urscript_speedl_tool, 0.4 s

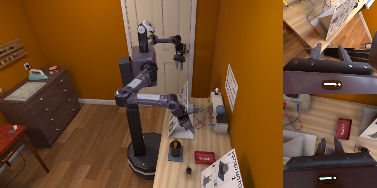R 238 890 842, 47 88 2, 5 0 -100, 26. L 268 785 1519, -13 73 -67, -77 -50 -40, 50. Base. Camera 1095, -6 56 83, 99 11 0

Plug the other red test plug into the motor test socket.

halt
